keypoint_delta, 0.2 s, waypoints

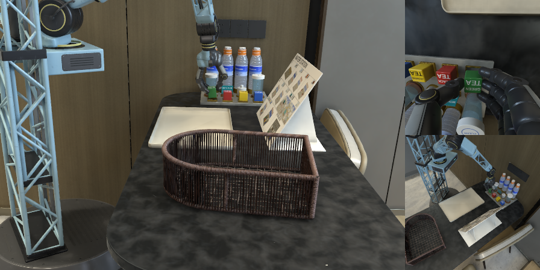R 54 445 1942, 11 99 12, -99 11 3, 33, tips 0 -28 176, 30 21 177, 0 28 179, -30 22 177. Base. Camera 523, 1 33 94, 100 -2 0

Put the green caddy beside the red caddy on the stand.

R500499499486502501515499501t500505499i500501500m500490498r500501500 B500500500
